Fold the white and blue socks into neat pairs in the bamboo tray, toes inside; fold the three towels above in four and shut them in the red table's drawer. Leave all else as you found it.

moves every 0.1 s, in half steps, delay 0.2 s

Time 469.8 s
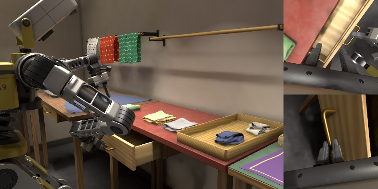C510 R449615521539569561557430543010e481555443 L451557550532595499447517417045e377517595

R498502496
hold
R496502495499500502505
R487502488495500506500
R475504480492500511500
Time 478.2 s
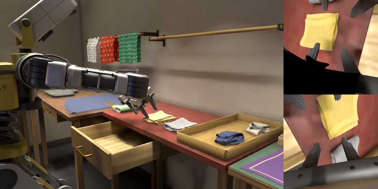C510 R511573530543585531569447549053e495525442 L498573549560580501431553451053e400529581

R516526519496498519497 L520524507489500515497
R519532521494496523500 L525530510487500518500
R519530521494494522500 L523530509487500518500
R518530523495496524500 L523528509487500518500
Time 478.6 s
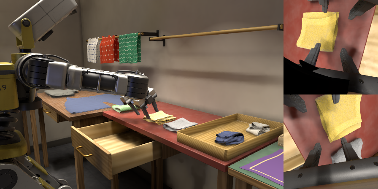C510 R514577533533590529574456552050e494526445 L501577551553585496427543448050e404530578

R518530520495496521500 L521528508488500516500
R512524511498498513500 L513524507493500510500
R505518504500500503497 L503520502
R500518500500500500497 L500518500
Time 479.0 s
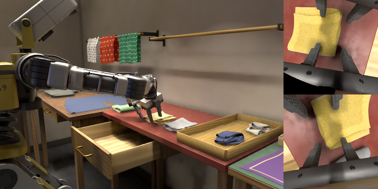C510 R517583537519595526578469555050e492528452 L505583552543589489422531445050e410531571

R500520500500500500494 L500518500500500500492
R503512502 L503512502
R505504504501500498493 L505506504501500498486
R506502505504500495500 L506504505504500495500e500494503
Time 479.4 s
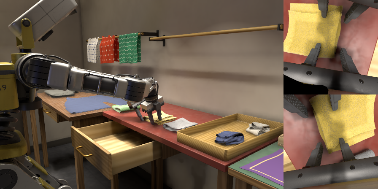C510 R518587537519595526578469555041e491529453 L505586552543589488422530445041e410532570

R506502505506500492494 L506502505506500492494
R506502505509500487500 L508502506511500485500
R509502504512500479493 L508502506514500481493
R509502504516500475500 L507502507518500476500
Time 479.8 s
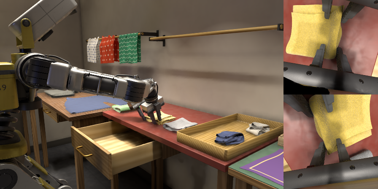C510 R519587538524592530576462554028e492530451 L507586553549587492424538446028e409532571

R506500505519500474493 L508500506519500474492
R506500505513500482500 L506500505513500482500
R506498505505500494494 L506498505505500494493
R506496505501500498500 L506498505
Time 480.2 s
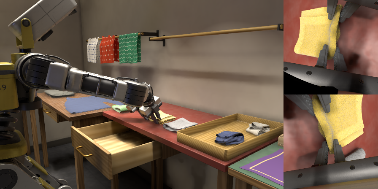C510 R520587539538583540568445549015e492532447 L508586554562579502432555452015e406533574

R505496504 L505498504
hold
R502500501500500500497
R502500501500500500495 L500500500500500500490
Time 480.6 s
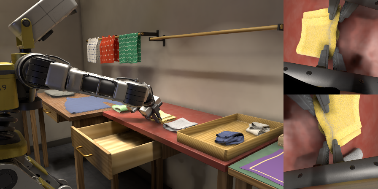C510 R521586540539582541567444548010e492532446 L509586555563578502432556452011e406533574

hold
L500502500500500500495
L500502500500500500495
L500502500500500500495
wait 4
R497488498 L500488503
R495476496499500502500 L502476501
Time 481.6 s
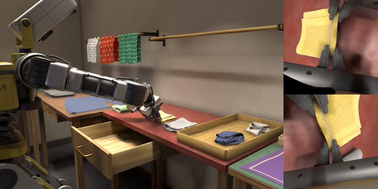C510 R521586540539582541568444548008e492532446 L509586555563578502432556452010e406534574

R495468494 L502470501500500503500
R494466495498500503500e505480496 L502468501
R496462495496500505500e507472497 L500462497498500503500
R496456495496500505500 L496456495495500506500
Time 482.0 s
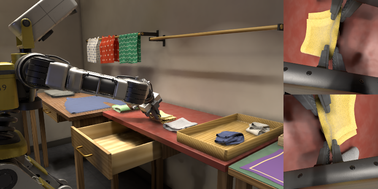C510 R520580539538583540568446549008e493529445 L509580555562579502432555452010e407531575

R497454493496500505500 L496452495495500506500
R497452493495500506500 L497452493495500506500
R497454493495500506500 L497454493495500506500
R496454492495500506500 L496454492495500506500
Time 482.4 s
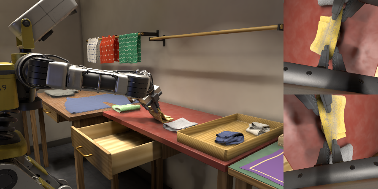C510 R519570538535586538571450550008e494524445 L509570554558581499429550450010e408526575

R493456483494500508500 L492456484495500506500
R487456473494500508500 L486458475497500508500
R485456469494500508500 L485458469496500509500e508472496
R484458468494500508500 L484458468494500508500e507470497
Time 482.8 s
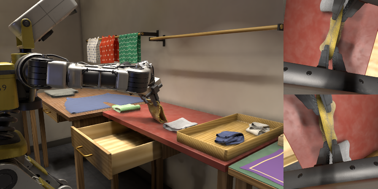C510 R518561534530589535573455552008e495519444 L507561550554584497427545448010e409521575

R482458470494500508500 L482458470494500508500
R484462471494500508500 L484462474494500508500
R491476481 L490476483
R497492493 L497490493
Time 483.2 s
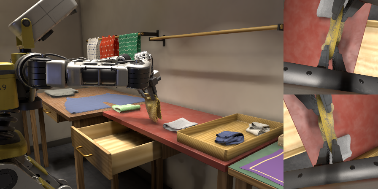C510 R514553529526591532575461553008e496516441 L504553545550586494425539446010e410516575

hold
hold
hold
hold
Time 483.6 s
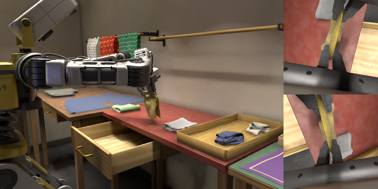C510 R514551527524592531575462554008e496514440 L503551543549587493425538446010e410515574

R500500500497500500500
L500502500
hold
hold
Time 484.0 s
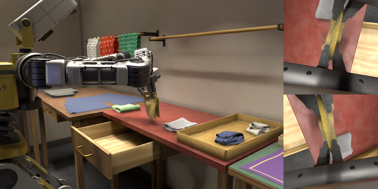C510 R514551527525592530575462554008e496514440 L503551543549587493425538446010e410515574

hold
hold
hold
hold
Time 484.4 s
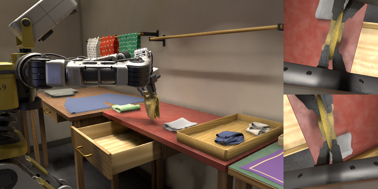C510 R514551527525592530575462554008e496514440 L503551543549587493425538446010e410515574

hold
R487502481499500502500 L487500483498500503500
R475502462498500503500 L474502464
R470502453 L469502455499500504500
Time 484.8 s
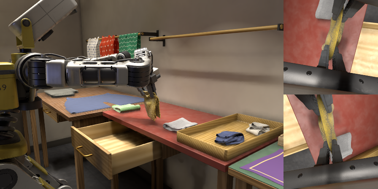C510 R513551526524592530575463554008e496514439 L502551542549587492425537446010e410515574

R469502455498500503500 L470504456
R469504455496500505500 L470502456498500503500
R469504455e498498459 L467504456498500503500
R465514457e497500460 L462514457
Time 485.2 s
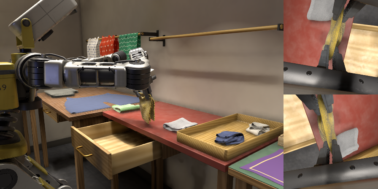C510 R506551516523593529576465554008e496515430 L496551532547588492424536446010e410516575

R458526459e495506459 L456526458e491510509
R453532459 L452532460e493510507
R455532463 L455532463499502502500
R470542476 L470544476
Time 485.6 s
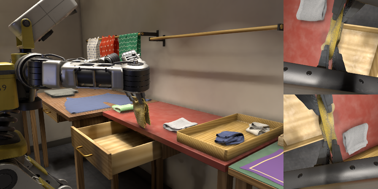C510 R497556507522593529576465554008e495516421 L487556523547588491424535445010e408517576

R490552490501500498500 L489552492501500498500
R498556496 L498556499502500497500
R497556498502500497500 L498554499502500497500
R498556499502500497500 L498556499502500497500
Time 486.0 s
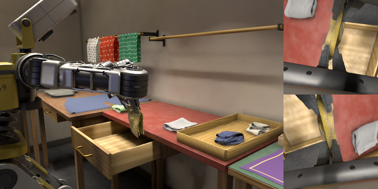C510 R494566504523593529576464554008e494521417 L483566520548587492424537446010e407523577

R498554499502500497500 L498556499502500497500
R498554499502500497500 L498556499502500497500
R497550498502500497500 L497550500502500497500
R498532499 L497532500
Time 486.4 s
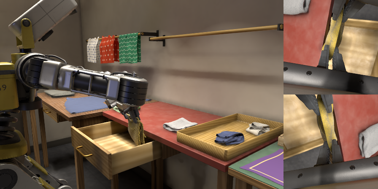C510 R493576504526592531575461553008e493525416 L483577520550586493425539447010e406528576

hold
R500500500
hold
hold
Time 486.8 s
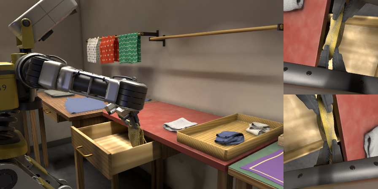C510 R493582504527591532575460553008e492528415 L482582520551586494426540447010e405532576

hold
hold
hold
hold
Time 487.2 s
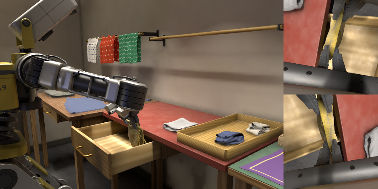C510 R493582504527591532575460553008e492528415 L482582520551586494426540447010e405532576

hold
hold
hold
hold
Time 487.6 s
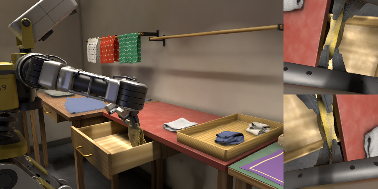C510 R493582504527591532575460553008e492528415 L483582520551586494426540447010e405532576

R508512503501500498500 L508512503503500500500
R516524509502500497500 L516524509504500498500
R519530511502500497500 L518530513502500497500
R515528511502500497500 L515528511502500497500
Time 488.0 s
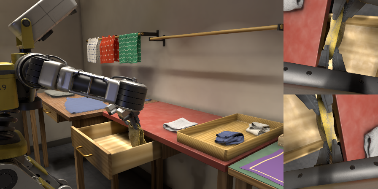C510 R494583504527591532574459553008e492528415 L484584520551586495426541447010e405532575

R500530500500500500500 L500528500500500500500
R487530488496500505500 L485532489496500505500
R477532484495500506500 L479532485495500506500e496510499
R476532482494500508500 L477532484495500506500
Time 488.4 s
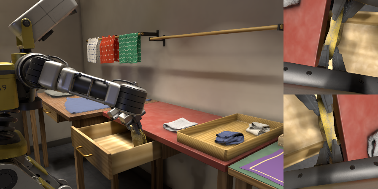C510 R496590505528590533574458553008e492531417 L485590521552585495426542447010e405535574

R477532481494500508500 L476530482494500508500
R477530481493500510500e498502499 L475530484493500510500
R477528484492500511500 L477530484492500511500
R479528485492500511500 L477530484493500513500
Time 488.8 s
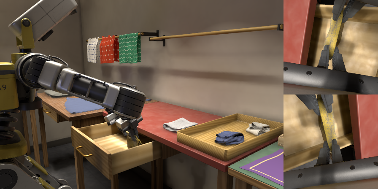C510 R490598501522593528577466554008e491533415 L480597517547588491424535445010e404539573

R476530482492500511500 L476530482493500513500
R476530482492500511500 L476530482492500511500
R476532482491500513500 L476532482491500513500
R476534482489500515500 L476534482489502515500
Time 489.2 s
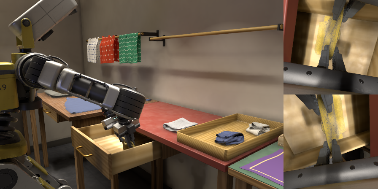C510 R486603498515596524579474556008e490534415 L475603514540591487422527444010e404541572

R476536482488500516500 L474536481488502516500
R476536482489500515500 L475534484488500516500
R482526487492500511500 L481528489491500513500
R489518492494500508500 L489518492494500508500
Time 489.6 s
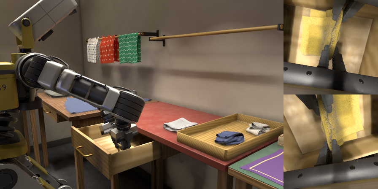C510 R480611494504599516581488557008e489538417 L469611510529593479419512442010e402546571

R493514493495500506500 L492514494497500508500
R492514494495500506500 L494512495497500508500
R495508496496500505500 L495508496
hold
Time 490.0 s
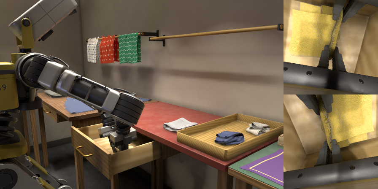C510 R478615492499599512581494558008e489539417 L467615508524594476419506442009e402548569

hold
hold
R498500499499500502505 L497500500499500502510
R495500496499500502512 L494500498
R494500495498500503500 L494500495498500503500
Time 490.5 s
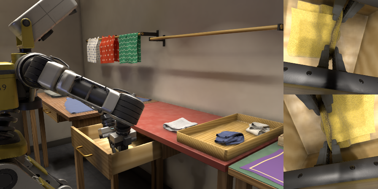C510 R478615492498599512581495558010e489539417 L467615508524594475419505442009e402548569

R492500494498500503510 L494500495498500503510
R494500495498500503500 L494500495498500503500
R494500495 L494500495498500503500
R492498494499500502500 L492498494
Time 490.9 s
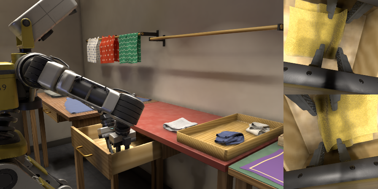C510 R476615491496599511581497558030e489539417 L466615507522594474419503442030e402548569

R490498493499500502500 L490498493499500502500
R489496492498500503500 L489498492499500502500
R489494492 L489494492499500502500
R495476496 L494476495
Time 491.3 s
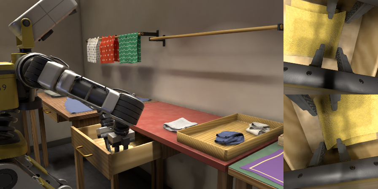C510 R474615490495599509582499558030e489539416 L464615506521594473419501442030e401549570

R500458500 L500456500
R502448504 L503448502e511470513
R503446502500500500506 L505446504500500500506
R513438507505500494500e509468494 L514440508504500495500
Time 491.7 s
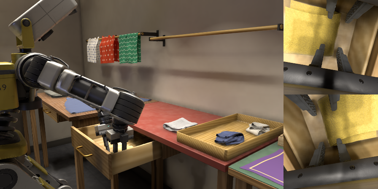C510 R473609489494599509582500558030e490536415 L463609505520594472419500442030e402545572

R522432511508500489511 L522430511508500489508
R527428514511500485500 L526426512511500485500
R528426513511500485505 L528426513511500485506
R528426513511500485500 L528426513511500485500
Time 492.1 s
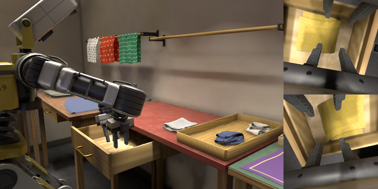C510 R477595491500599513581493558042e491530413 L466595507525594476419507442042e404538574

R525432513511500485500 L525432513511500485500
R514458508 L515458506507502490500
R505486504 L506486502
L500500500500500500500
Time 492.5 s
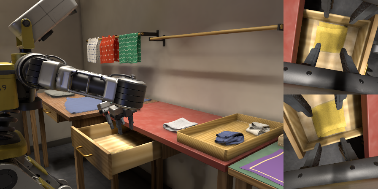C510 R482580493510597521580479557047e492525411 L472580510535592483420520443048e407531575

L500500500
R500500500
hold
B501500495
B501500481
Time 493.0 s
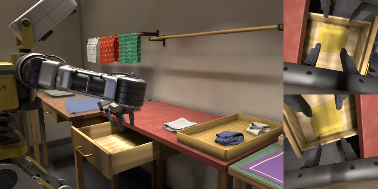C510 R482579494510597521580480557047e492525412 L472580510536592483420521443048e407531575

B500500464
R499500497 L501500498 B500500454
B500500456
B500500470
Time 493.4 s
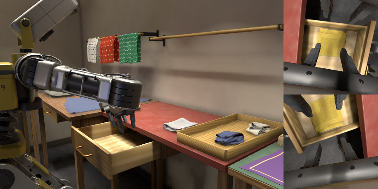C510 R484579484512597520585480549047e486525402 L475580501534592480415521451048e416531572

hold
R499500502
hold
hold
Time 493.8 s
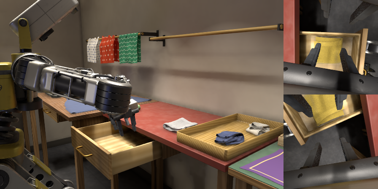C510 R484579478513597519587480545047e482525396 L477580496533592478413521455048e422531570

hold
R529492513502496496500 L525492513502496496500
R558484526504492493500 L550484524504492493500
R571478533505490491500 L562478528505490491500
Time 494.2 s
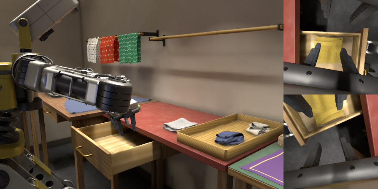C510 R487579480514597520586479546047e483524397 L478579497534592479414522454048e422530570

R569478532505490491500 L560478527505490491500
R567480531505492491500 L559478529505492491500
R569480532505492491500 L561480530505492491500
R569478532506490492500 L561480530505490491500
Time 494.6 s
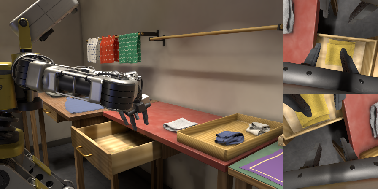C510 R501575486518595524582472551047e485523402 L491574503541590485418528450048e424527568

R569482532505490491500 L561482530506490494500
R567494527 L561492526505494496500
R565504523502498496500e510494532 L564504520
R563510522 L565510518
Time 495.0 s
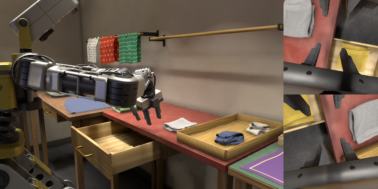C510 R516571493521594527577467555047e487523408 L505571509545589491423534446048e427525564

R562512519 L563512518
R561512521 L563512518
R558510519 L560512516
R536506512 L537508511
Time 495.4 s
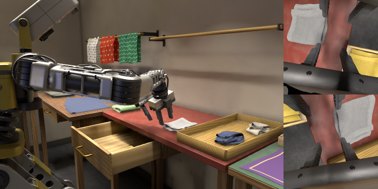C510 R530574497521594528576466555047e489523416 L519574513545589491423534446048e431525555

hold
hold
R500500500 L500500500
hold
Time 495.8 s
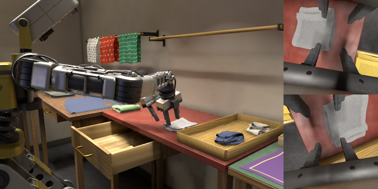C510 R534574499522593528576466555047e489523420 L523574515546588491423534446048e433525551

R502504501 L502502501
R512516507499500502500 L511514506497500501500
R525532513498500504500 L522528509496500503500
R531540519498502504500 L527538512498500504500
R529538518498502504500 L523536512498500504500
